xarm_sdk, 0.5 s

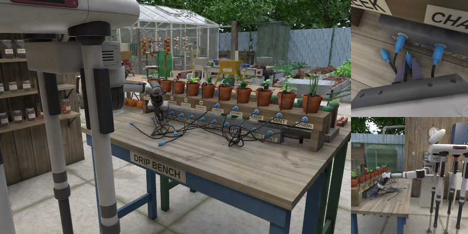R 813 324 17, 44 26 -86, 51 -86 0, 13. Base. Camera -272 -782 438, 71 65 -26, 67 -74 -1
arm.set_servo_cartesian([813.3, 324.2, 17.4, -179.9, -30.5, 30.4])
arm.set_gripper_position(102)
base.move(0.0, 0.0, 0.0)

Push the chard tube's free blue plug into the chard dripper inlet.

arm.set_servo_cartesian([788.5, 302.9, 79.8, -179.7, -30.1, 23.8])
arm.set_gripper_position(0)
base.move(0.1, 0.0, 0.0)
